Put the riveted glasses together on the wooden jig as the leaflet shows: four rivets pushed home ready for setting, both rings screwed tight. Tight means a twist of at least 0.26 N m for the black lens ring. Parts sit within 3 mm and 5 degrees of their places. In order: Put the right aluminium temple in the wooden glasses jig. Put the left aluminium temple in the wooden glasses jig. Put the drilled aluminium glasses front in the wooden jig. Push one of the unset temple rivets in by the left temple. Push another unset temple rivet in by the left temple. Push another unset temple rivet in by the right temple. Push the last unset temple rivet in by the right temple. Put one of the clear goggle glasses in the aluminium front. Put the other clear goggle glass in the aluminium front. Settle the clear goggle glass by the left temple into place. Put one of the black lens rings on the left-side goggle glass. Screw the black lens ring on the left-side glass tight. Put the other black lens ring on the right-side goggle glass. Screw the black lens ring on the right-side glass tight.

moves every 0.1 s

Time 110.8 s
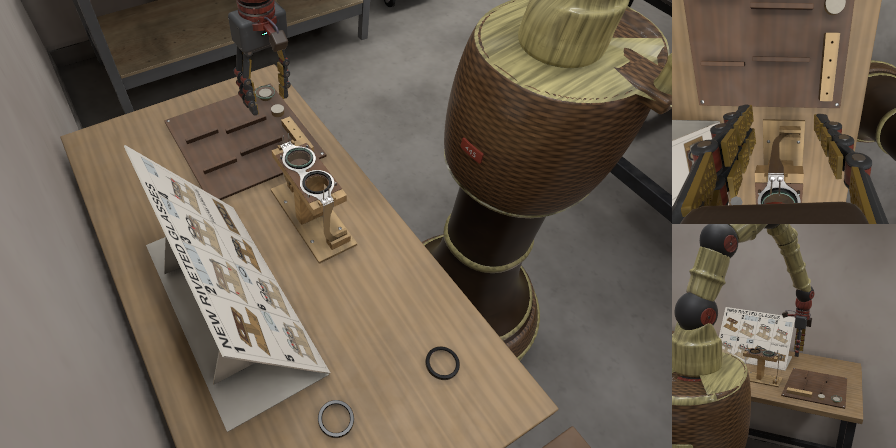C554 R465667455501600499584500555063e535518456

R475501557501506500500
R478506555501506500500
R482513553501506501500
R488521551501506501500
R494528548501506501500
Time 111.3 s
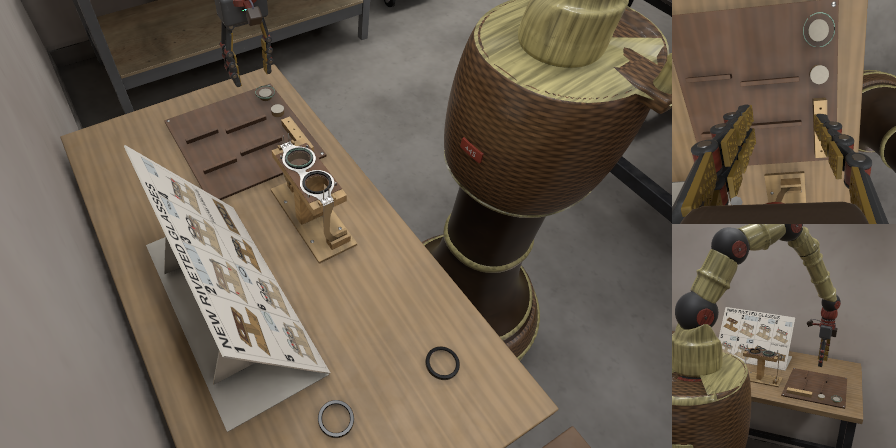C554 R455674483501600498589500545063e526527471

R500536545501506501500
R504542543502505501500
R507543539502505501500
R507540535501505501500
R506532528501504501500
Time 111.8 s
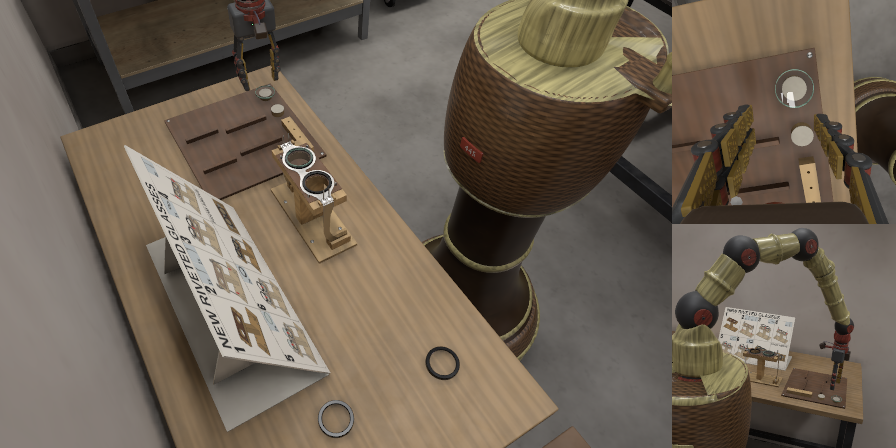C554 R456695503501600499593500537063e519541484

R505526522501503500500
R504516514501502501500
R504510508
R502503504
hold
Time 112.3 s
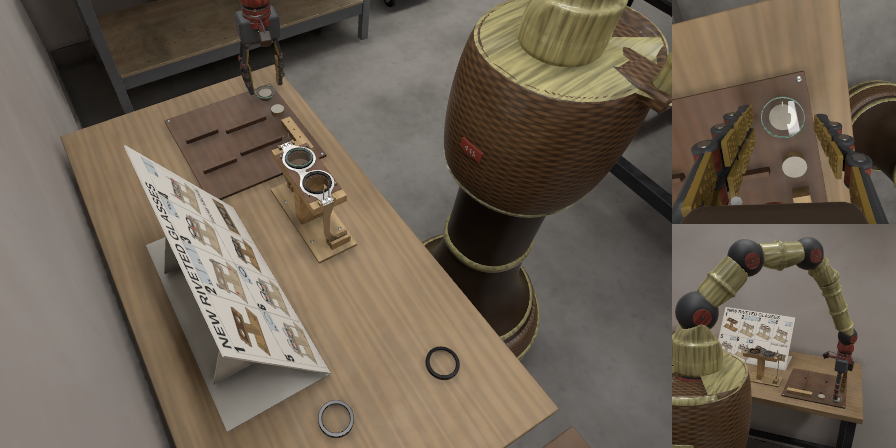C554 R457702509500600500594500535063e517548489

R501498500
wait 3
R502498499
R502497498
Re494502501
R501497500500501500500
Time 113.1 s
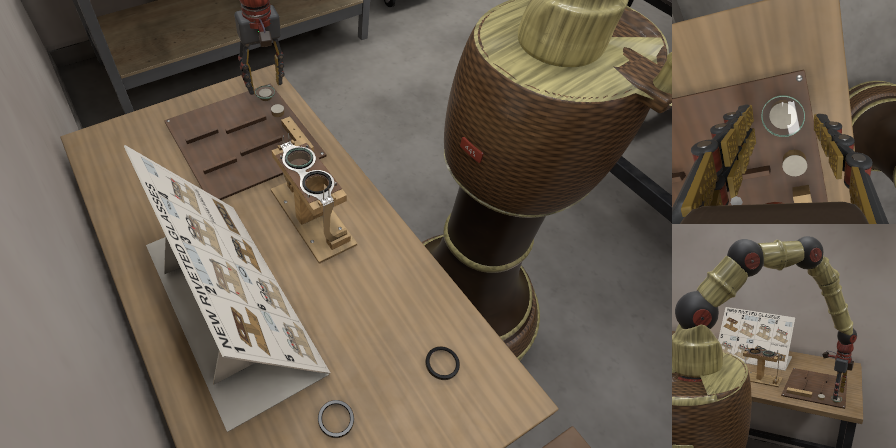C554 R457701508500600500594500535063e517548489

hold
hold
R501501499
R501503498
R502507498
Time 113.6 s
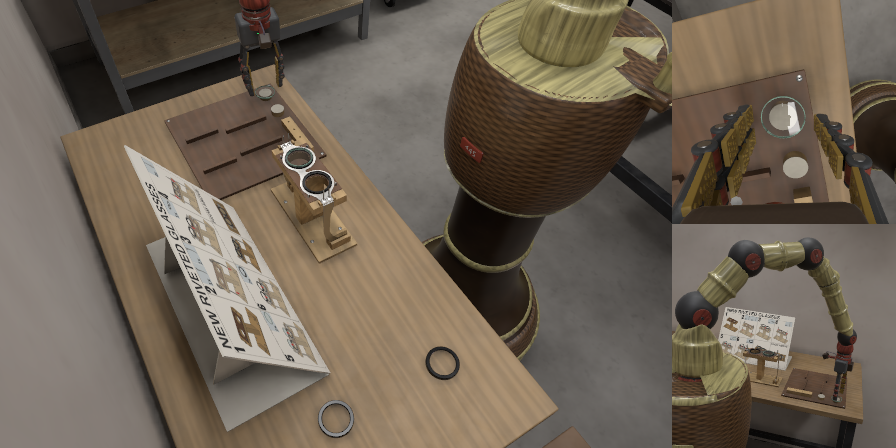C554 R457703508500600500594500534063e516548489

R501507499
R501507500
R501504500
R502502500
hold
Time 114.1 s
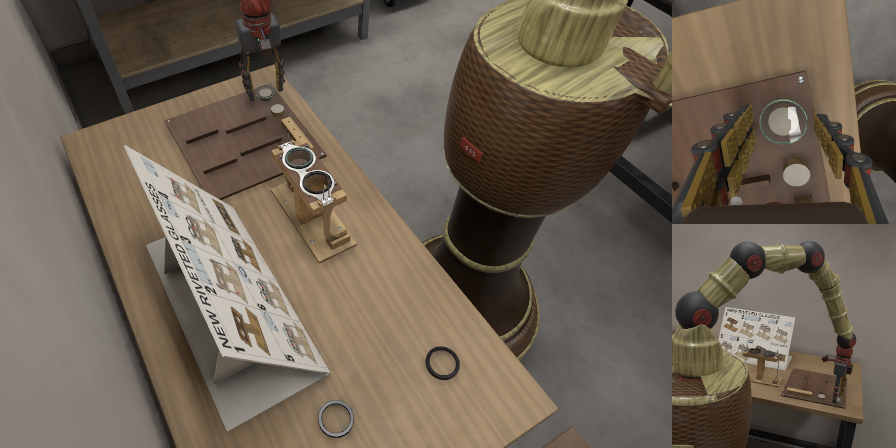C554 R457706508500600500594500534063e515551489

hold
R501497500500500500483
hold
R501498500
hold
hold
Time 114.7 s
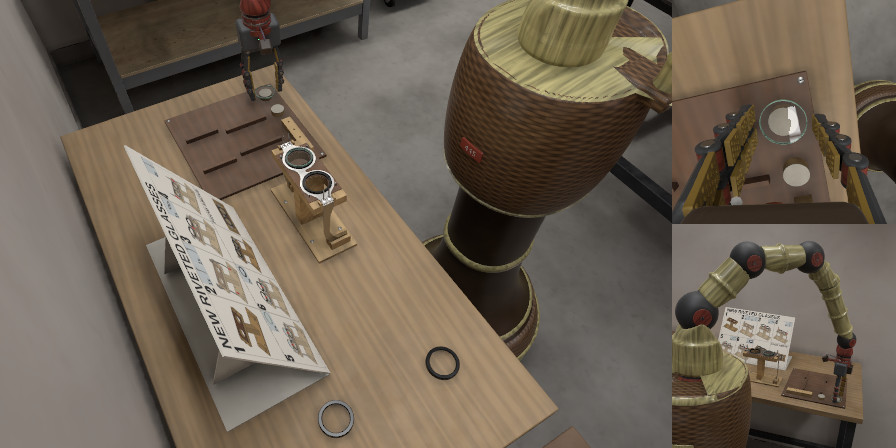C554 R457706508500600500594500534055e515551489

hold
hold
hold
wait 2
R502494499
R503489498
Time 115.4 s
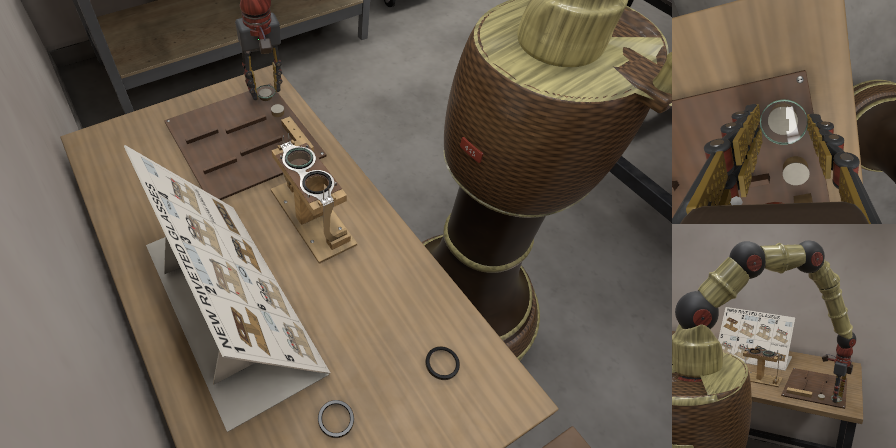C554 R457705508500600500594500534048e515551489

R507479493
R512470486
R519458477
R525451471
R527447467
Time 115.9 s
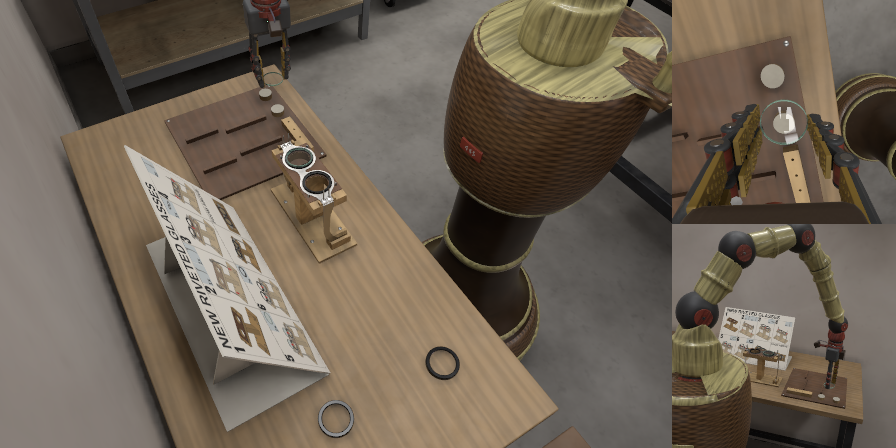C554 R465687498499600500594501534048e524535483

R528448467
R528451465
R527455463
R526461458
R526469453
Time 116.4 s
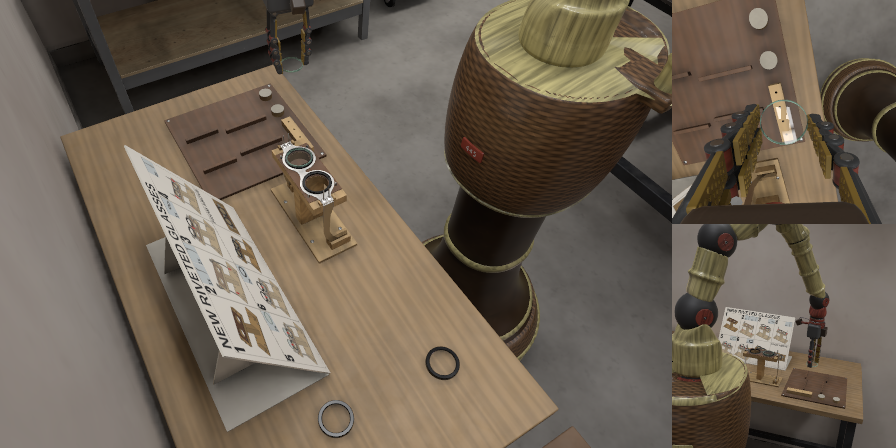C554 R478665479499600501594501534048e541514471

R525479448
R524486443
R523493439
R522497437
R519501436
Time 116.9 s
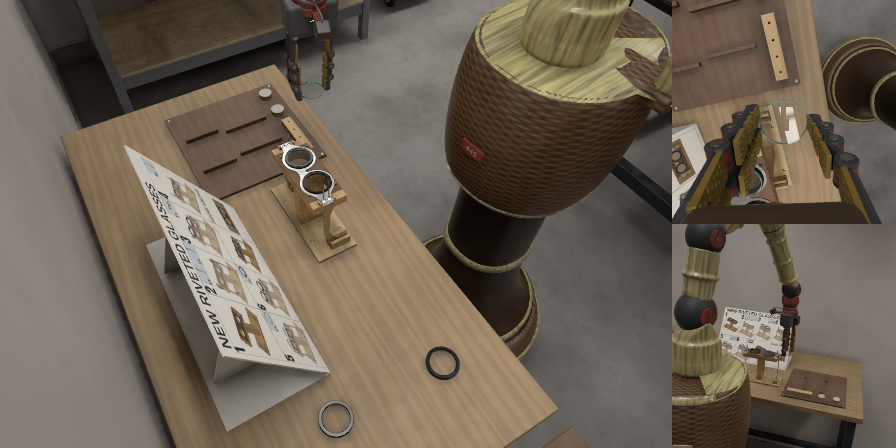C554 R490660450500600501594500534048e551507456

R516504435
R511508435
R507511436
R503514440
R500515446
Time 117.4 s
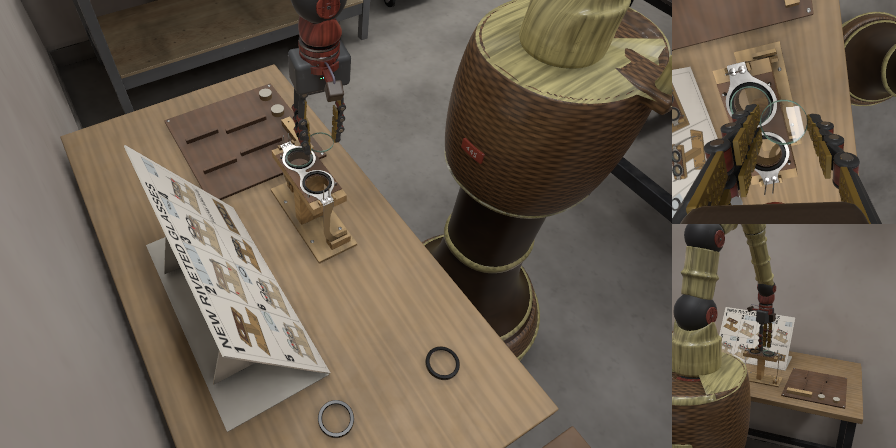C554 R494666419500600502594499534048e550510440

R498514455
R497511465
R498507476
R499504486
R500501494
